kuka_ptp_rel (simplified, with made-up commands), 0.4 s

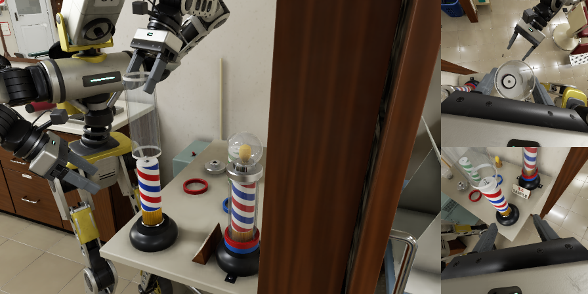R joints 111 71 -111 112 -56 49 -41, 446 -189 1037, 24 66 -71, 94 -34 1, 76. L joints 131 19 -105 82 -37 64 -27, 441 -54 1218, 6 -57 -82, -99 -11 0, 67. Torso joints 411. Base. Camera 1098 -396 1399, -68 60 -42, 66 75 0

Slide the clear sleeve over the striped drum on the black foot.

R: PTP_REL {A1 0.01, A2 -0.02, A3 0.02, A4 -0.05, A5 0.04, A6 0.04, A7 -0.01}
L: PTP_REL {A1 -2.18, A2 1.50, A3 -3.74, A4 6.64, A5 -1.98, A6 -7.44, A7 -0.14}
L: GRIP(62.3)
